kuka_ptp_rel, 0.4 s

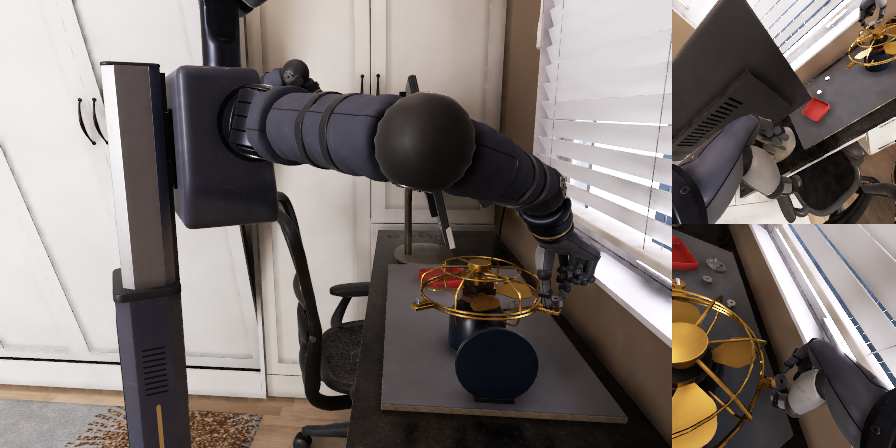R joints 76 84 -91 109 70 -40 22, 527 -405 145, -1 0 -100, 98 20 -1, 18, tips 15 24 124, 15 70 125, 7 45 69, -10 41 61, -22 40 55. L joints 100 80 -71 136 93 -76 29, 421 239 360, -1 1 -100, -87 50 1, 56, tips 15 -11 124, 23 -83 125, 7 -82 125, -10 -40 66, -21 -39 60. Torso joints 706. Base. Camera -117 -932 454, 41 88 -23, 91 -42 -2

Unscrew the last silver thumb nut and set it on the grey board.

R: PTP_REL {A1 -2.73, A2 -5.29, A3 2.89, A4 6.41, A5 -23.79, A6 -23.26, A7 49.77}
R: GRIP(18.3)
R: SET_middle({middle_x 0.0, middle_y -1.1, middle_z 2.9})
R: SET_ring({ring_x 0.1, ring_y -0.1, ring_z 2.3})
R: SET_little({little_x 0.4, little_y -1.0, little_z 1.7})
L: GRIP(56.4)
